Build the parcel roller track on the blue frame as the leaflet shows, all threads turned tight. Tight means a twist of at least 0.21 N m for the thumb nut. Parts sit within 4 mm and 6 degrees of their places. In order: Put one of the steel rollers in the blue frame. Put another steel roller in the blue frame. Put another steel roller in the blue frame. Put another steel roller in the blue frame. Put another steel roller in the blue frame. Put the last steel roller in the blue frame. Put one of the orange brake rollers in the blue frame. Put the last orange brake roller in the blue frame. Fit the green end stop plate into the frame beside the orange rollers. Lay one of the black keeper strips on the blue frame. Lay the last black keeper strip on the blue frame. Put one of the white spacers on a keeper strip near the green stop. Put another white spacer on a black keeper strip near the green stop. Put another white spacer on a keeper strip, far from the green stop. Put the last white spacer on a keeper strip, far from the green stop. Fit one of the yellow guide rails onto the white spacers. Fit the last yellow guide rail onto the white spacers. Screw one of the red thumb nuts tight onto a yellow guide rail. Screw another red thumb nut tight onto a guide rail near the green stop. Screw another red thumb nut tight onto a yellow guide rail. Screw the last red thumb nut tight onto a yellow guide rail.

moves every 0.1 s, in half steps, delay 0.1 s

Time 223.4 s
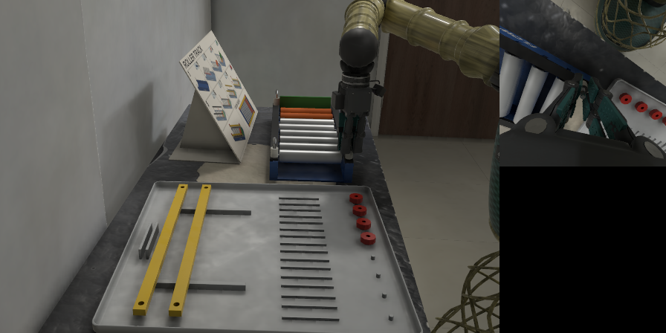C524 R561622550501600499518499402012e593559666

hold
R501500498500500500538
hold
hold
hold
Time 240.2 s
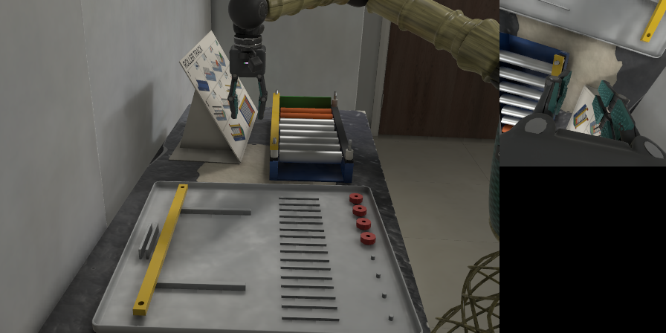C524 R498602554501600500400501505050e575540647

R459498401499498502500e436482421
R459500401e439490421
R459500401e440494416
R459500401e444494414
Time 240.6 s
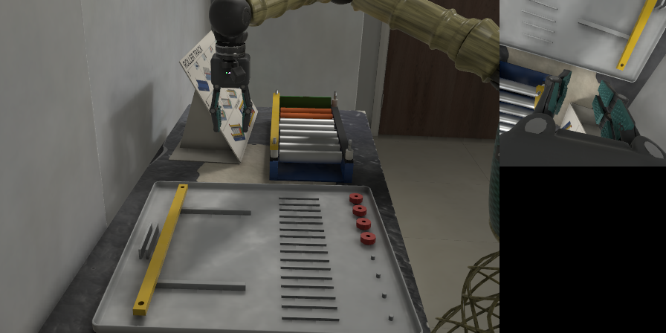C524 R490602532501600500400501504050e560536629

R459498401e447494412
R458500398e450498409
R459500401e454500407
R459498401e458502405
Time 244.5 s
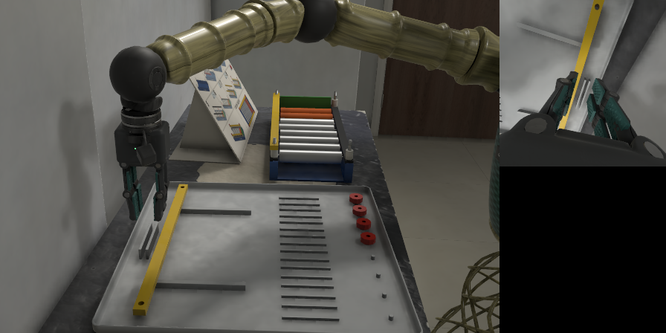C524 R458614458500600500400500503029e533547553

R518518595e508498597
R517520592e512500593
R514526582e513506581
R514532569500500497500e511512567
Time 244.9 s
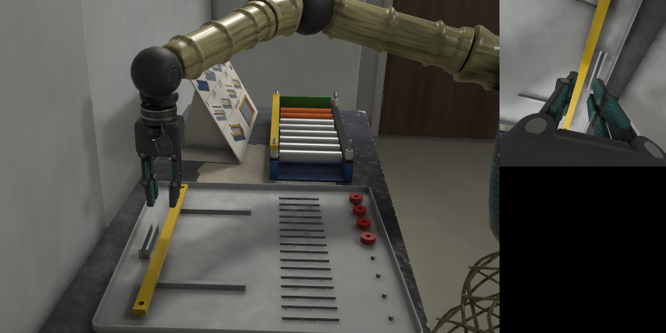C524 R461618479500600499400500504029e534546574

R508538543e507516542
R503540517e499518514
R502532501
R501518498
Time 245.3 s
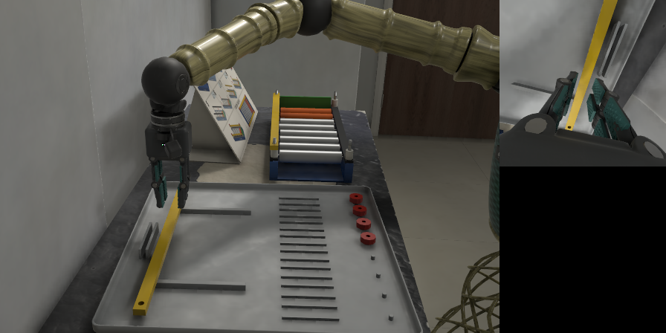C524 R463626489501600499400501504029e535549584

hold
hold
hold
hold
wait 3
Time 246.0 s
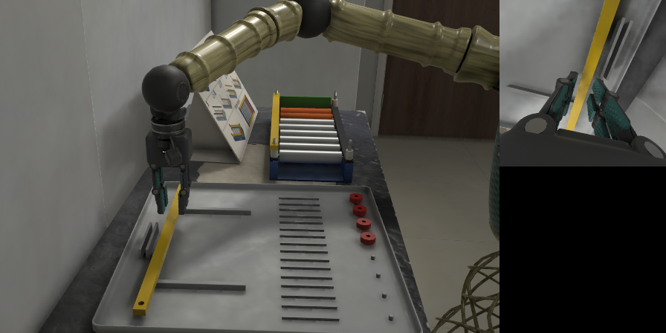C524 R463629489501600499400501504029e535550584

R500500497
hold
hold
hold
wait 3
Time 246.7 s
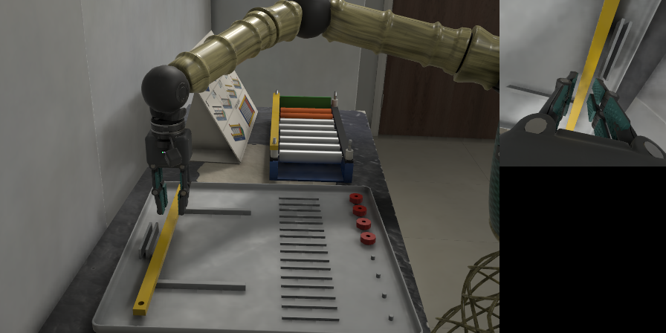C524 R463629489501600499400501504029e535550584

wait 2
R500506500
R500512500
R500524500
R500532500
R500528500
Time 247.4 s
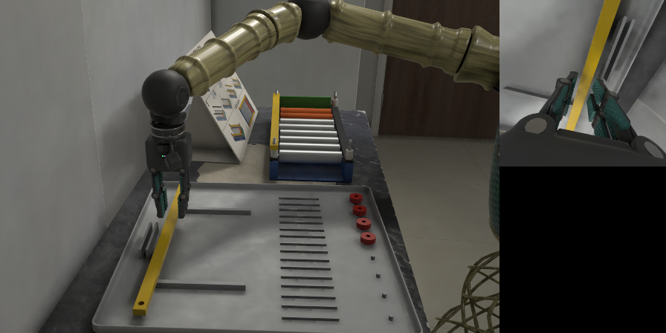C524 R463632489501600499400501504029e535551583

R500516500e497514500
R502508501
hold
hold
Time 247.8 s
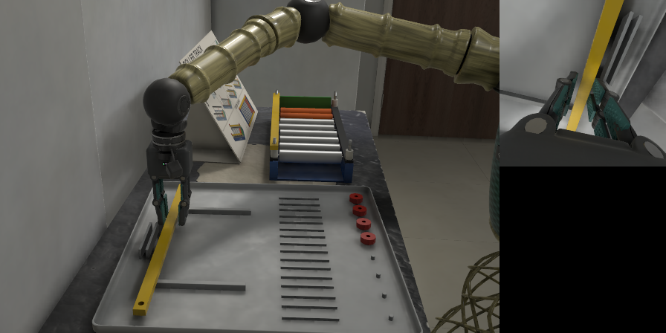C524 R463635489500600499400500504029e534554584

R500504500
R500498500
R500488500
R500478500
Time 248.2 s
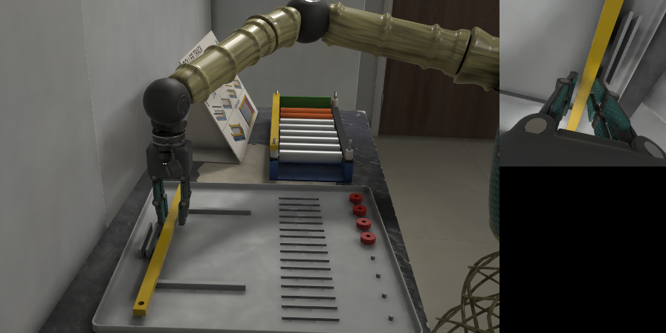C524 R463634489501600499400501504029e534553584

R500472500
R500474500
R500482500
R500490500
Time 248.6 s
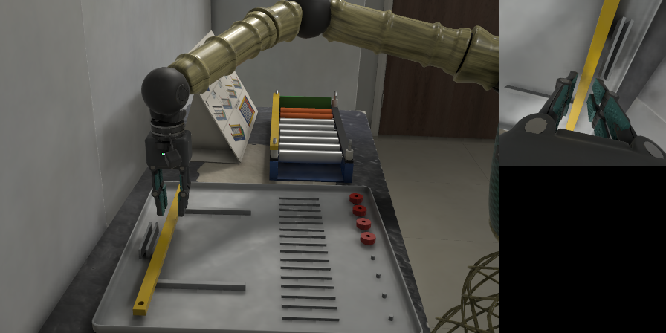C524 R463629489501600499400501504029e535550584

R500496500
hold
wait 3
R500500493500500500505e498508499
R500500483
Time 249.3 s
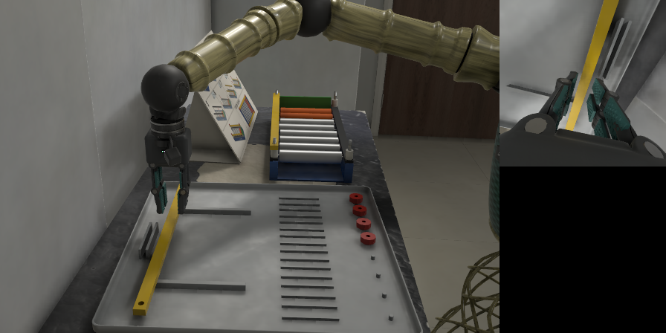C524 R463628489501600499400501504029e535550583

R498502462
R495502442
R497504426e487510436
R496506420e488514432
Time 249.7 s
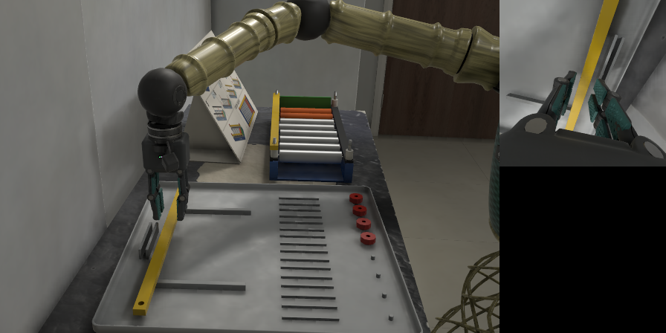C524 R462629481501600499400501504034e534551577

R494506419e489516427
R496504418
R496506418
R495506422e497514426
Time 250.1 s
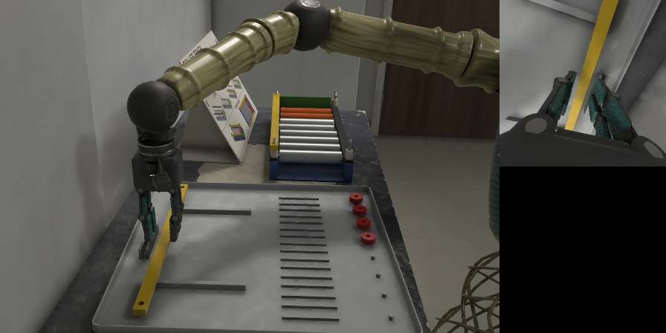C524 R462630464501600499400501504034e531554560

R496514438e498520442
R497524456
R498522479
R500514493
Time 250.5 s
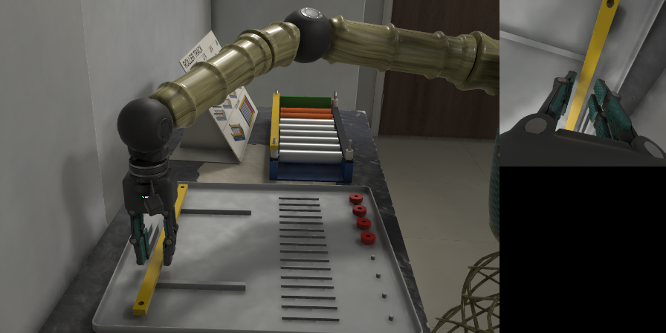C524 R461633450501600499400501504034e531557546

R499506502
hold
hold
hold
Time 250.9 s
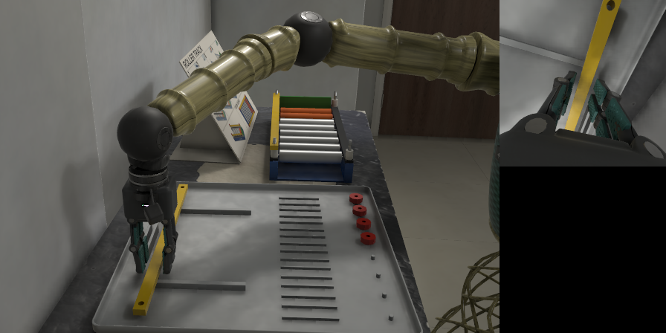C524 R461635449501600499400501504034e531558545

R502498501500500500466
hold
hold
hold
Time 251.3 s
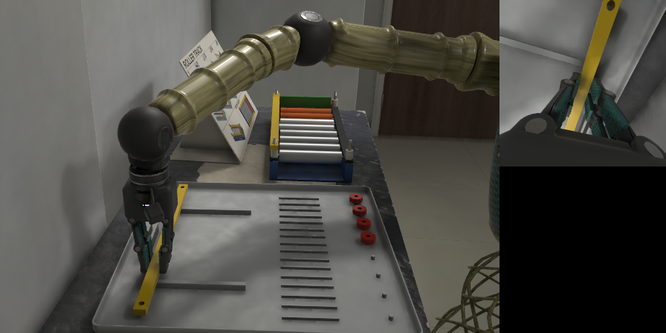C524 R461635449501600499400501504020e531558546

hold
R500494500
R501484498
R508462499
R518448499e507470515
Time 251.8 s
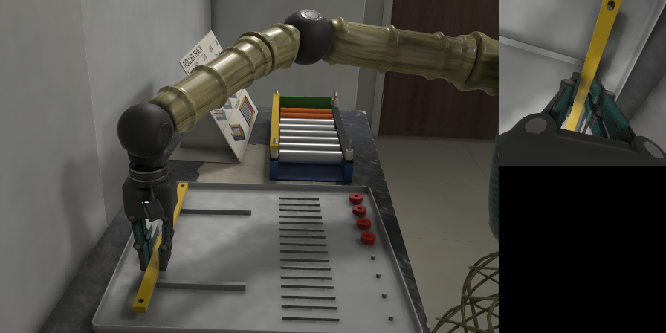C524 R461633449501600499400501504020e531557546

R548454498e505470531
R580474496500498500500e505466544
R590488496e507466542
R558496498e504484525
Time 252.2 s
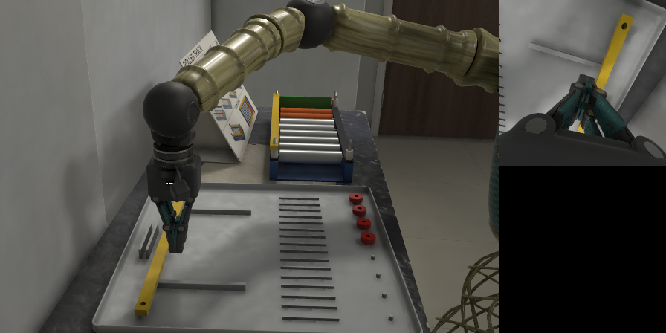C524 R474625449500600499400500503000e532550552

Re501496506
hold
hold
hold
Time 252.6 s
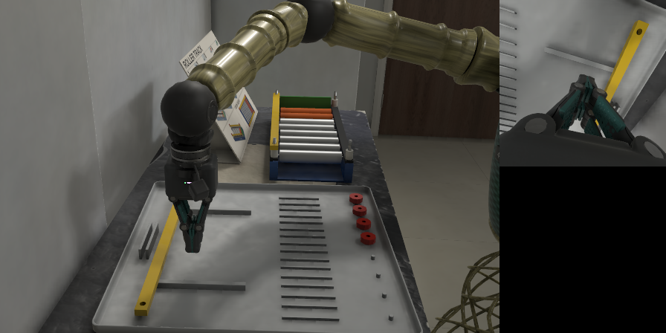C524 R478625448500600499400500503000e532547555

R500500500500500500540
R500500500500500500540
R500500500500500500540
R500500500500500500539
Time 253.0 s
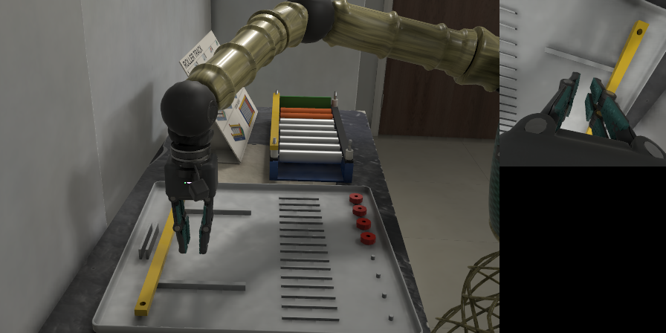C524 R478625448501600499400501503034e532548555

R500500500
hold
hold
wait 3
R499496504500500500520
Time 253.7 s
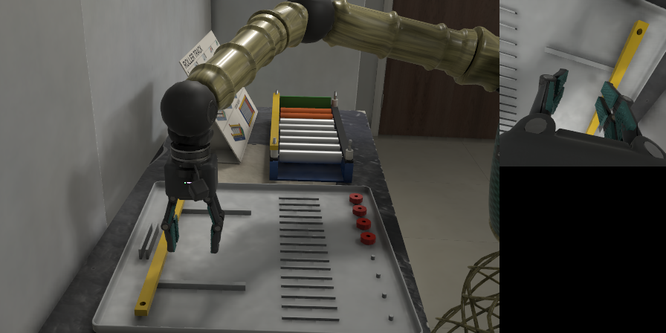C524 R478625449501600499400501503060e532548555

R495490511
R487476525
R478464541
R472452556502500501500e507480537
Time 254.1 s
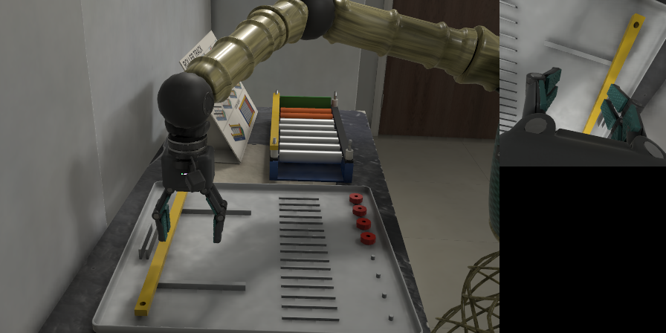C524 R476621452501600499400501503080e533546557

R467444565e508480543
R466444564e509480541
R466446564e510478537
R470450555e509482529
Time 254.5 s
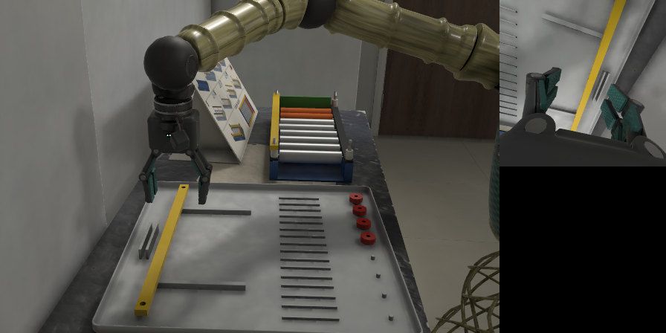C524 R469610466500600499400500503080e534542566

R475456548e508484523
R480468538502500501500e505488516
R484476528
R490484517
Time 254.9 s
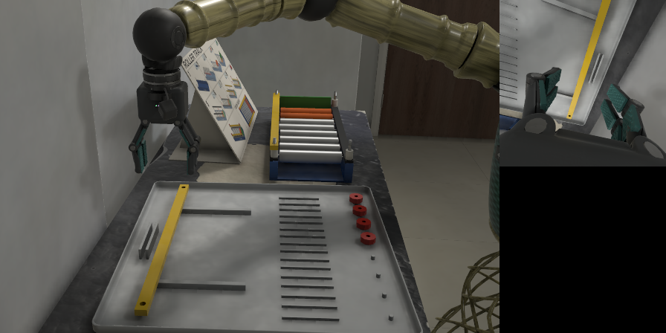C524 R463601476500600500400500503080e536538572

R494492508
R499498502
hold
hold
hold
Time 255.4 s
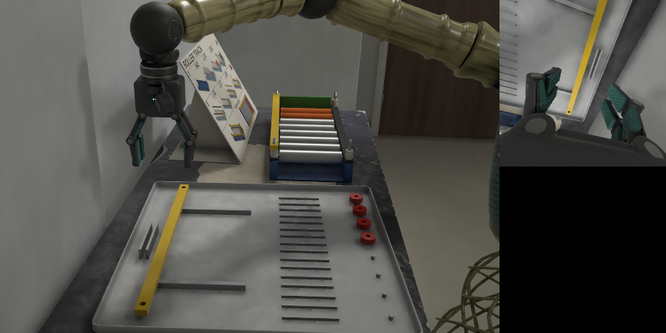C524 R462599478499600500400499503080e537537573

hold
R498506496500500500470
R496514492
R492530484
R488544476
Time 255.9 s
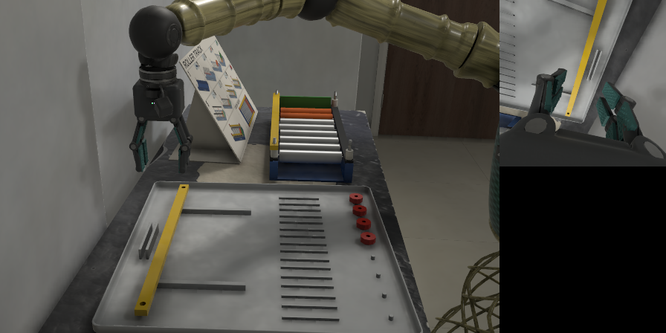C524 R461602477500600500400500503054e536538572

R488546476e487528473
R490538480e490528480
R494524488
R497510493
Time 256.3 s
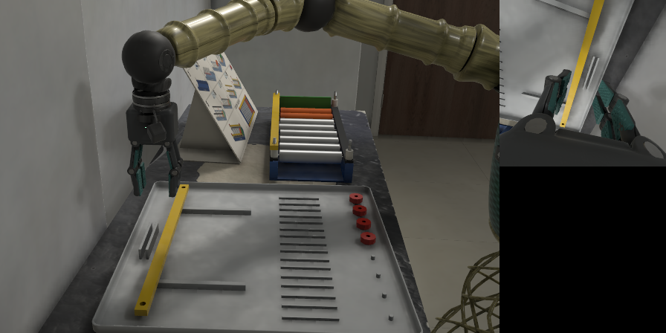C524 R459611472500600500400500503050e534543566

R500504497
hold
hold
hold
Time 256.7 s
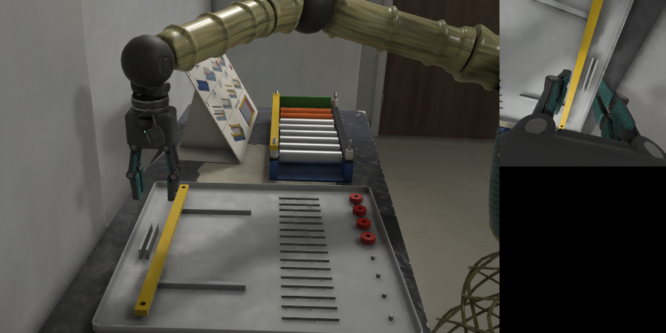C524 R459612471500600500400500503050e534544565

hold
R503504500500500500478
R506512499
R513526499
R520540500498502499500
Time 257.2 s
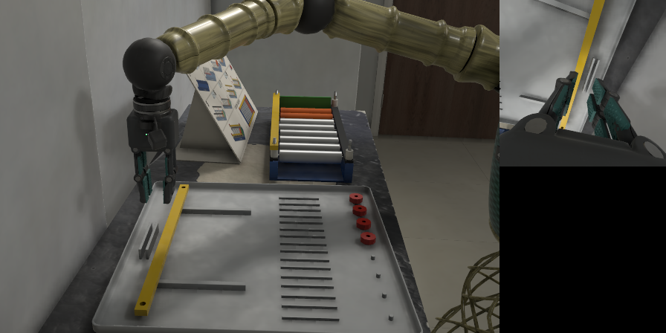C524 R459614471500600500400500503028e534544566

R518548499e495524514
R513550499e493530510
R506544499
R503532500
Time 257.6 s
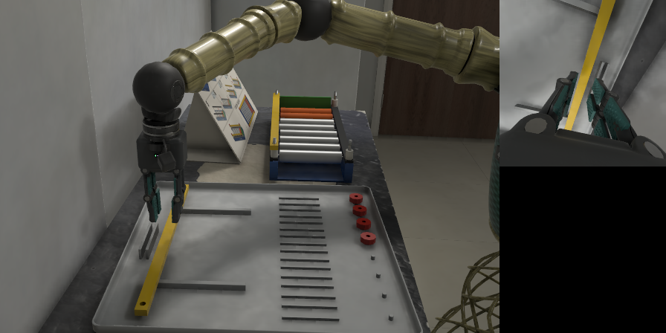C524 R463624471500600499400500504028e533549568

R501518498
R501510498
R500504500
hold
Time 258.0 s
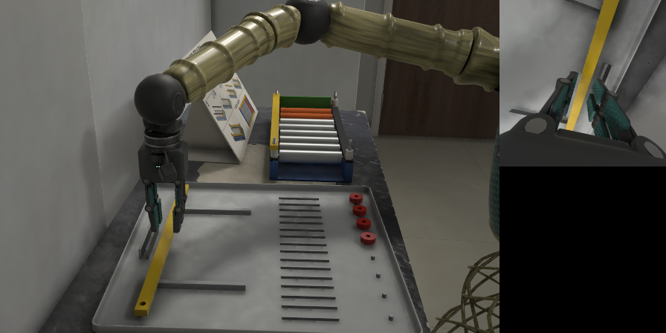C524 R463628471500600499400500504028e532551568

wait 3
R500506500
R500514500
R500526500
R500534500
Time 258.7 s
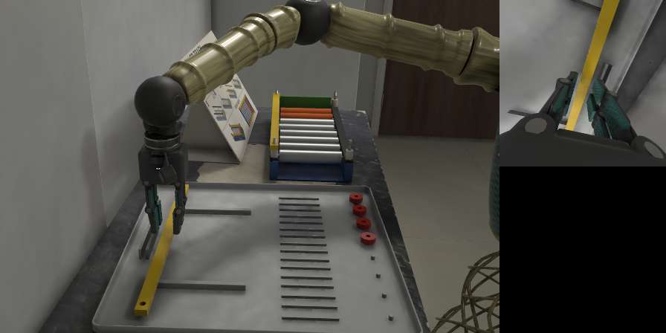C524 R463630471500600499400500504028e532552568

R500528500
R501516498e497514500
hold
hold
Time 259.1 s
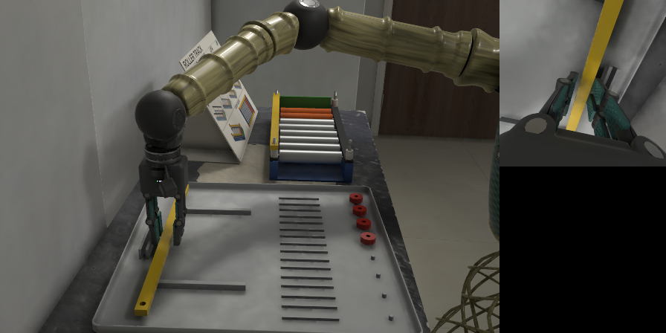C524 R463635471500600499400500504028e532555568

hold
hold
R500500500500498500472
hold
hold
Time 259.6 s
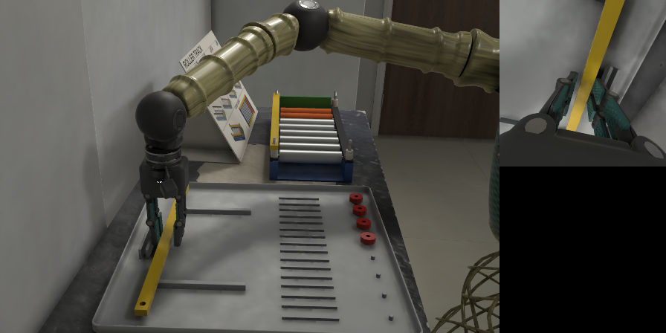C524 R463636471500600499400500503026e532555568

hold
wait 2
R500492500
R500478500
R503454502
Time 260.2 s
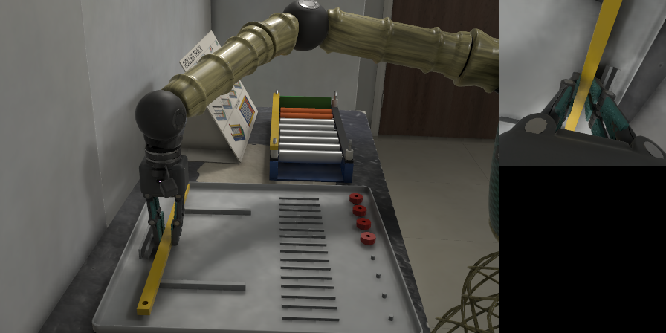C524 R463635471500600499400500503020e532555568

R507430507e508468513
R518416523e514458532
R531414540e520452551
R544422559
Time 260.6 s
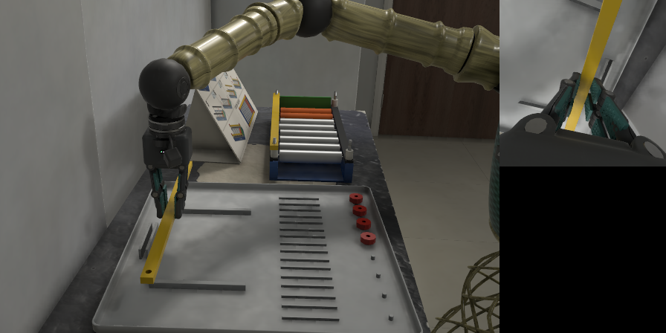C524 R465620475500600499400500503020e534547572

R553436570
R558454580500502497500e535468592
R562464585e538478597
R565472587e543480598
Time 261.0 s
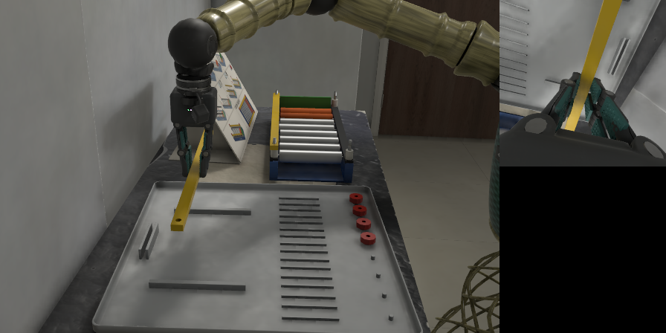C524 R477607490499600499400500504020e540538590

R565478587e545484595
R565484587e549490592
R566490590e553494593
R566492590e556498590
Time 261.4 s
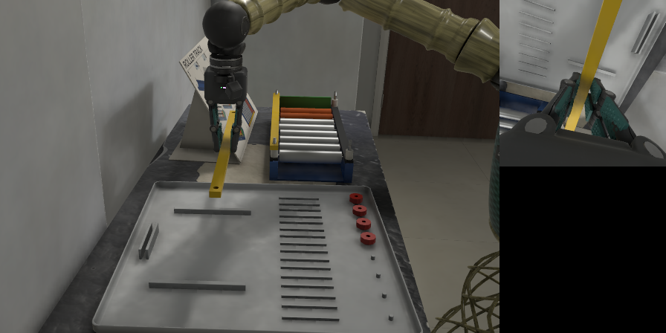C524 R491602510500600499400500504020e550534612

R567494588e560502591
R567498588e564506589
R566500590e566510585
R567500591e570514583
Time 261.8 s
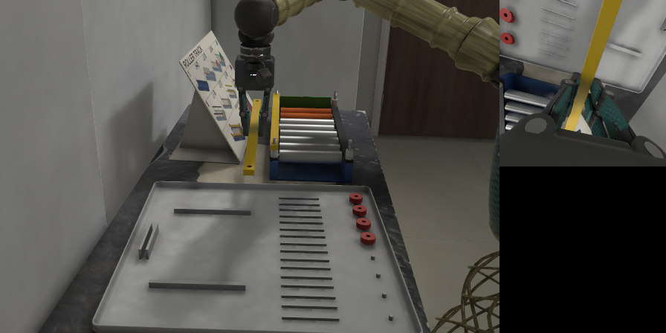C524 R505601529500600499400500504020e563534632

R569500589e574518581
R569500589e578524579
R567500588e582524574
R567502588e586528572
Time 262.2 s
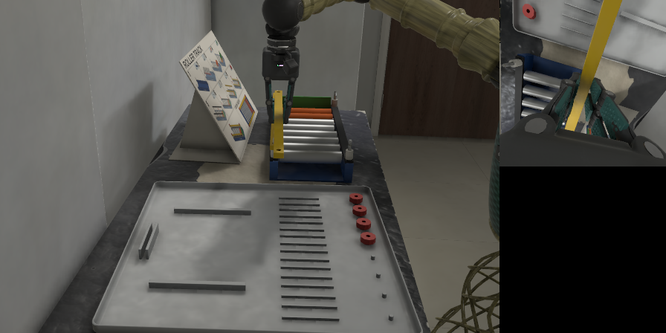C524 R519601549500600499400500504020e580538651

R567500588e591536571
R566500590e593540565
R567500588e597544561
R567500588501502498500
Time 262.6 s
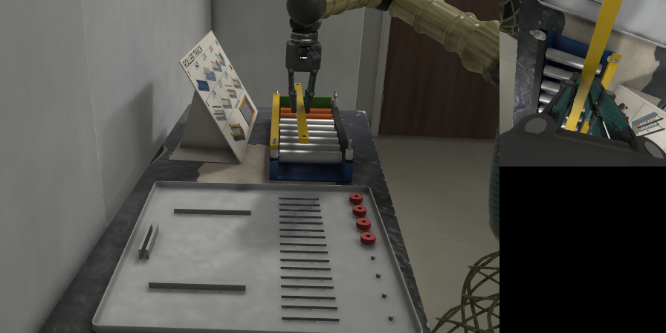C524 R533601569500600499400500504020e600546667

R567500588
R567500588
R565504587
R560512578
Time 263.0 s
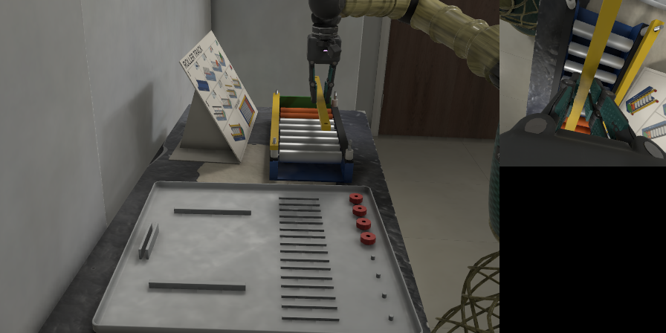C524 R548601588499600499400500505020e623557679

R551522566
R533532544
R516538522
R505530506
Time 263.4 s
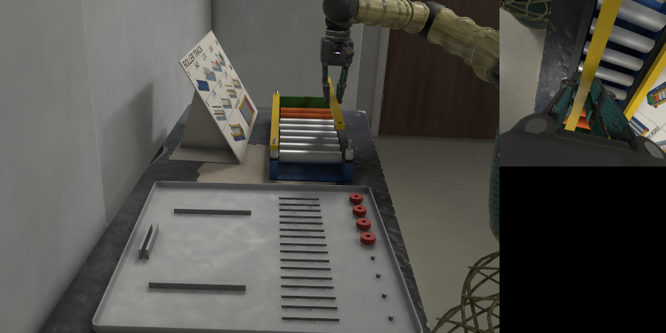C524 R556607601500600499400500505020e641570684

R502516501
hold
R501500498
hold
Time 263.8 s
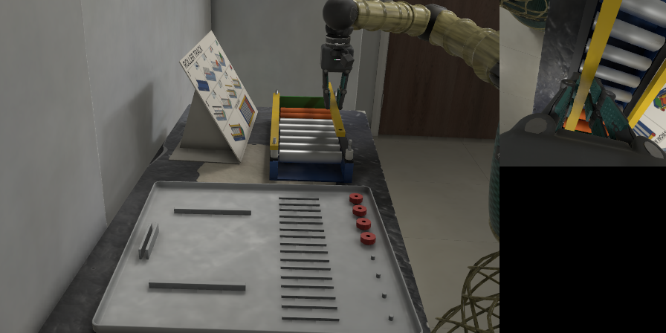C524 R557610601500600499400500505020e643572684

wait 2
R507500497
R514502498
R524506498
R530508497
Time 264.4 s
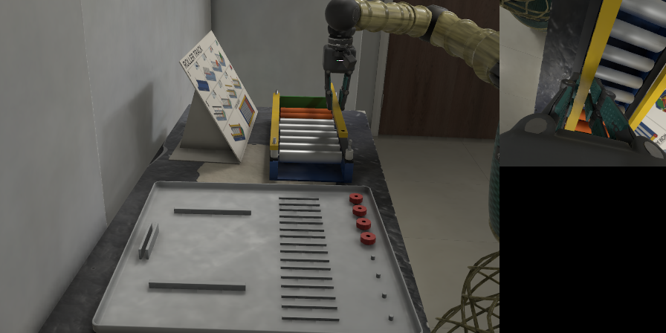C524 R559611601500600499400500505020e644573684

R524512498
R514512498
R506510499
R501506498
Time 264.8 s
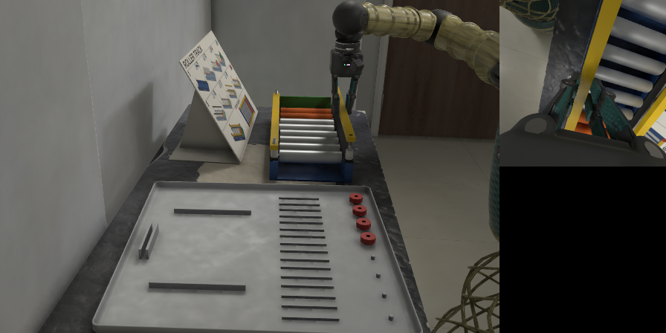C524 R563614601500600499400500505020e648576685

hold
hold
hold
R500502500
R500504500
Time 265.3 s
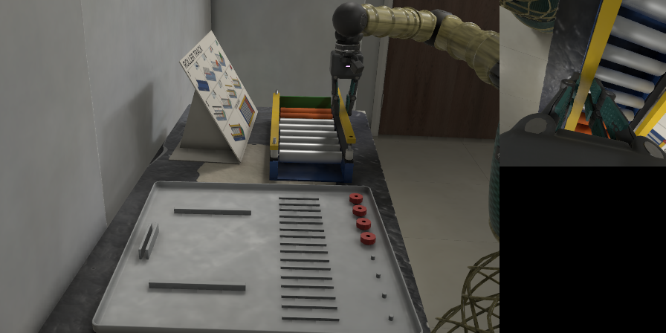C524 R563614601500600499400500505020e648576685

R501506498
R500508497
R500510497
R501508498
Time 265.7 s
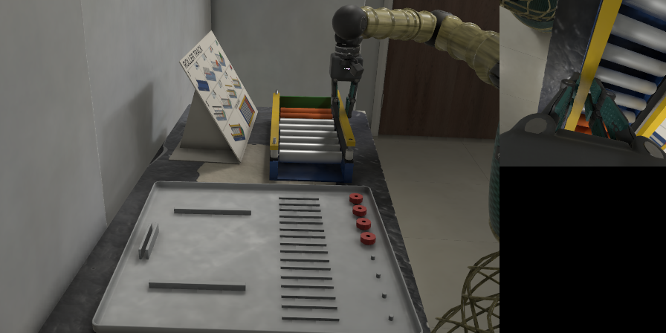C524 R563616601500600499400500505020e648576685

R500506500
R500504500
hold
hold
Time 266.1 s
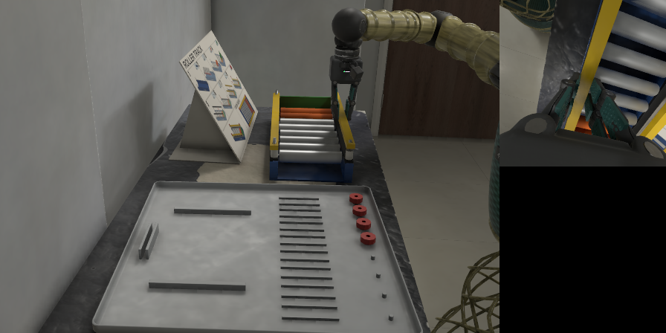C524 R563618601500600499400500505020e648577685

hold
R501500498
R501504498
R501508498
R501508498
hold
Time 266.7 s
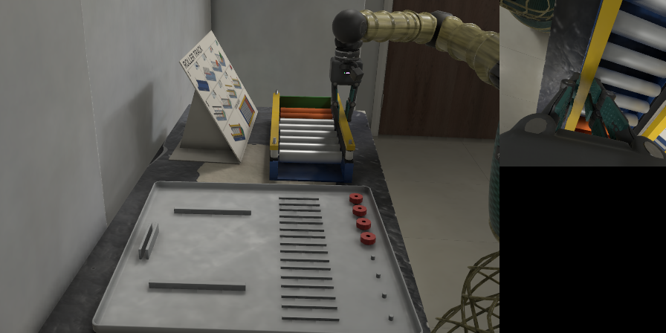C524 R563619601500600499400500505020e649577685

hold
hold
R501500498501500498510
hold
R501498498500500500500
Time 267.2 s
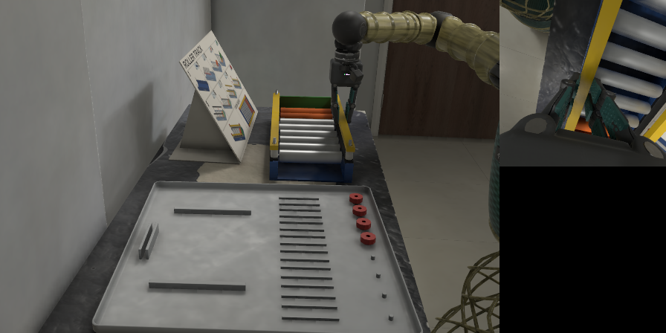C524 R563620601500600500400500505020e649577685

hold
R500496500
R500490500
R500474493500496500500
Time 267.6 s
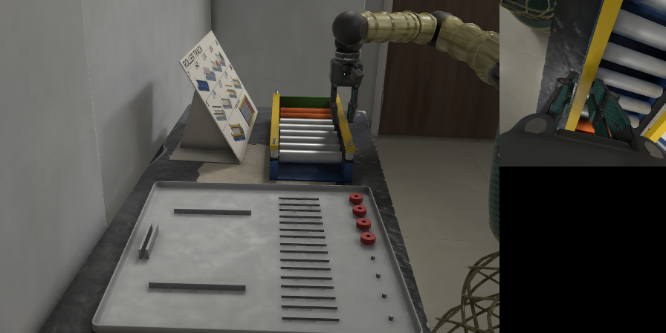C524 R564619601500600500400500505030e649577685

R499454482500490500500
R496452458500478500500
R496468428500462500500
R497484406501450498500
